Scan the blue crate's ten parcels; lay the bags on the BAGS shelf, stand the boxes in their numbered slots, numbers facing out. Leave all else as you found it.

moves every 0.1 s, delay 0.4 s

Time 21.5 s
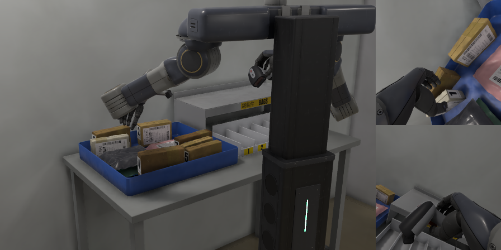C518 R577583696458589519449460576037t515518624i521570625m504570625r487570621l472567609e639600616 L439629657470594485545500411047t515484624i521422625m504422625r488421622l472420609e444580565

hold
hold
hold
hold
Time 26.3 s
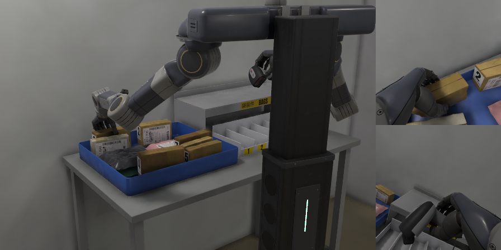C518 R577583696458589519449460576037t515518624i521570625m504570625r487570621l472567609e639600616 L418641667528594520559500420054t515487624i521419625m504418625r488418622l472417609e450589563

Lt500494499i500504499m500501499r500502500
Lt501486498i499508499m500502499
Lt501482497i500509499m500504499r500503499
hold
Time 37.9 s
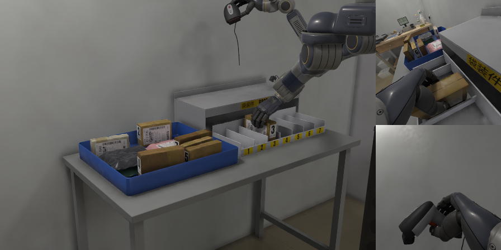C518 R550520738418556511455425548037t515518624i521570625m504570625r488570622l472567609e647577712 L579641702479594529584502554045t516484625i521424625m504425625r488425622l472427609e592584628

Lr500497500l501497500
Ll500497500
R504499498500499498500 L500496499
R512502498499498494500 L500488499
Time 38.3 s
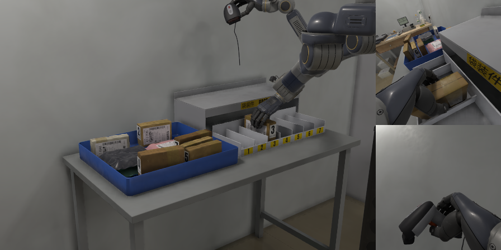C518 R550521738418556511455425549037t515518624i521570625m504570625r488570622l472567609e647577712 L579641702479594529584502554057t515489625i521417625m504418625r488417622l472417610e592584628

R524505498498497489500i500484495r500496499 L500477498t500499500
R537508495497494483500 L501464498
R546510491498492478500e528477514 L501454498e487487505
R549511488498491477500e528477512 L500451498
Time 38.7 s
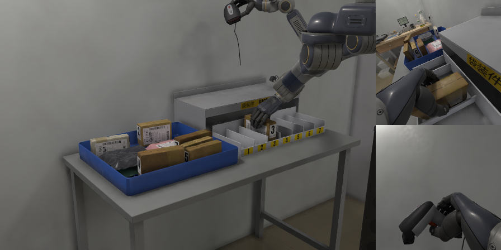C518 R551521738419557510454426548037t515518624i521570625m504570625r488570622l472567609e647577713 L579641702479594529584502554062t515492625i521415625m504415625r488414622l473413609e592584628

R545511487498491480500e522481508 L499456498
R533508490499493485500e516486505 L500467498
R520505493499496490500 L500479499
R509502496 L499491499
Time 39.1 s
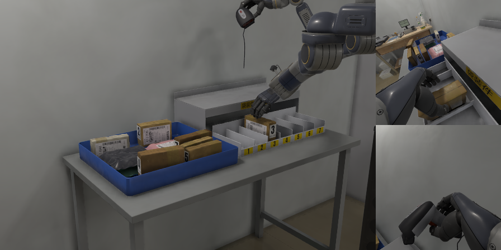C518 R566526737434575502434441546037t515518624i522569625m504570625r488570622l472567609e656570717 L579626702480594529584502554061t515491625i521415625m504415625r488414622l473412609e587581629

R502499497
R500498498500500499500
hold
L501499498
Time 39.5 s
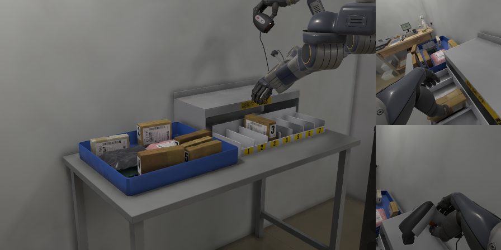C518 R582530733453588495418459540037t515517624i522570625m504570625r488570622l472567609e664564720 L579612702479594529584502554061t515491625i521415625m504415625r488414622l473412609e585576631

hold
hold
hold
B505501500
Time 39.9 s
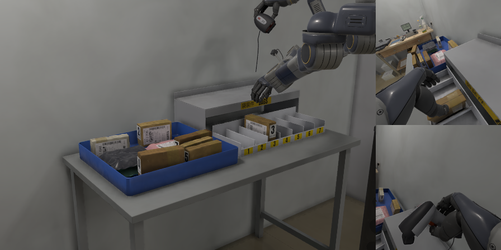C518 R582530733455589495417460540037t515518624i522570625m504570625r488570622l472567609e664563720 L579611702479594529584502554061t515491625i521415625m504415625r488414622l473412609e585576631

B515503499
B525506498
B534508498
B541509498
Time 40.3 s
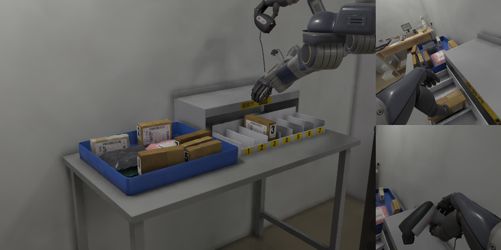C518 R582530733455589495417460540037t515518624i522570625m504570625r488570622l472567609e664563720 L579611702479594529584502554061t515491625i521415625m504415625r488414622l473412609e585576631

L498500499500500499500 B546510497
B549510496
B550510496
B548510497
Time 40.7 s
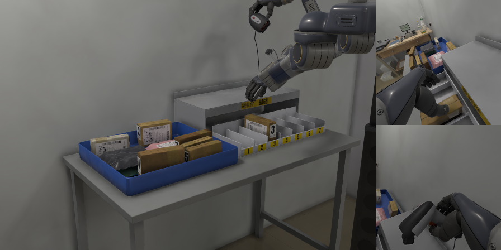C518 R575530737455589495417460540037t515518624i522570625m504570625r488570622l472567609e655563724 L571611706479593529584502554061t515491625i521415625m504415625r488414622l473412609e576576636

B544510497
B538508498
B530507498
B521505499
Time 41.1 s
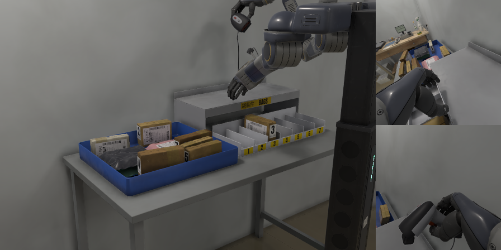C518 R558530746455589495418460541037t515518624i522570625m504570625r488570622l472567609e637563734 L554611716480594529585501553061t515491625i521415625m504415625r488414622l473412609e557576646

B511502499
hold
hold
hold
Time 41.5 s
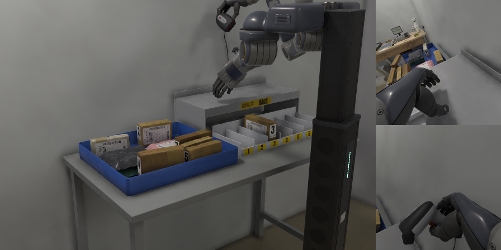C518 R542531756455589496418461541037t515518624i522570625m504570625r488570622l472567609e623563741 L538611725481594529585501552061t515491625i521415625m504415625r488414622l473412609e541576655

hold
hold
hold
hold
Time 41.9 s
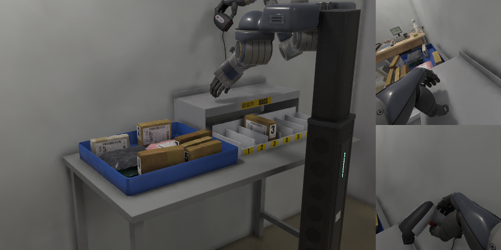C518 R540530757455589496418460542037t515518624i522570625m504570625r488570622l472567609e621563743 L536611727480594529585502552061t515491625i521415625m504415625r488414622l473412609e539576656

hold
hold
hold
R499499498 L497500498500501500500i500501500m500501500
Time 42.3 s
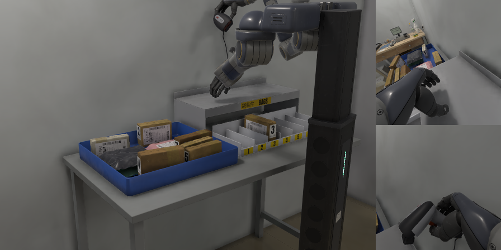C518 R539530758455589496418460542037t515518624i522570625m504570625r488570622l472567609e620563743 L535611727481594529585501552061t515491625i521415625m504415625r488414622l473412609e539576656

R497499495500498500500 L488500495498505500500t500496500i500505500m500504500r500505500l500504500
R495499491499496501500 L476501490495510500500
R492500484498493502500 L460502484492517500500t500501500i501500500m500501500
R488500478497489503500 L448503480490523500500t500496500i500502500m500502500
